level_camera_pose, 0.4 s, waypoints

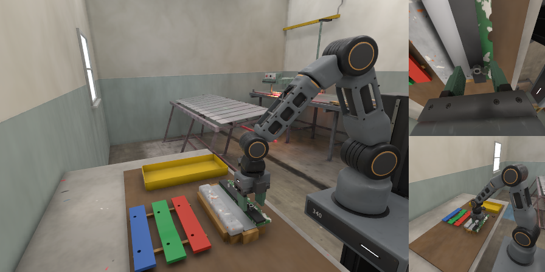R 134 405 585, 0 100 0, 93 0 36, 51. Base. Camera 1404, -1 30 95, 100 3 0
R533601396500600500593500536051 B500500500

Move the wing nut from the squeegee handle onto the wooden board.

R534601396500600500593500536041
